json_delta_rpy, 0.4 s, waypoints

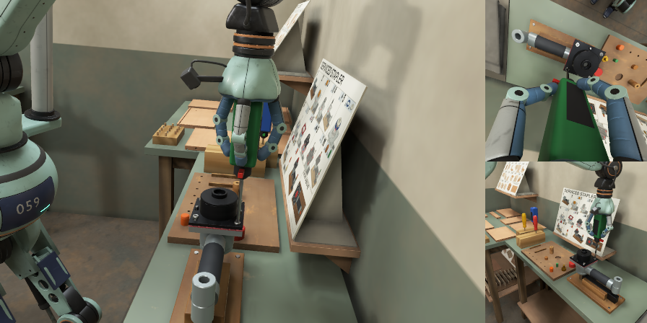R 586 -49 265, 0 -1 -100, -13 99 -1, 37, tips 0 -22 145, 27 11 145, -24 15 145. Base. Camera 747 -571 466, -28 89 -37, 94 33 8

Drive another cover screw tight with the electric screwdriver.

{"arm": {"position": {"x": 0.3, "y": 0.0, "z": 0.9}, "rotation": {"roll": 0.0, "pitch": -0.1, "yaw": -0.1}, "grip": 0.16, "thumb": {"thumb_x": 0.0, "thumb_y": 21.1, "thumb_z": -10.0}, "index": {"index_x": -38.2, "index_y": -13.8, "index_z": -22.0}, "middle": {"middle_x": 34.9, "middle_y": -18.2, "middle_z": -23.1}}, "base": {"forward": -0.2, "left": 0.0, "turn_left": 0.0}}
